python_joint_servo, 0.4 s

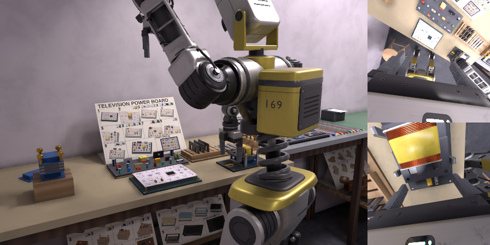R joints 88 66 -122 122 -111 63 -10, 322 -278 50, 0 -2 -100, -95 31 0, 110. L joints 142 1 -120 60 -34 98 -132, 441 10 492, 0 0 -100, 0 -100 0, 110. Torso joints 463. Base. Camera -434 782 489, 68 -70 -22, -72 -70 -2
right.servo_j([1.532, 1.145, -2.135, 2.129, -1.938, 1.100, -0.170])
right.gripper.move(0.110)
left.servo_j([2.470, 0.026, -2.095, 1.043, -0.587, 1.712, -2.305])
left.gripper.move(0.110)
torso.move(0.463)
base.move(0.000, 0.000, 0.000)

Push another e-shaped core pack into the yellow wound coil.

right.servo_j([1.516, 1.153, -2.137, 2.125, -1.954, 1.072, -0.173])
right.gripper.move(0.070)
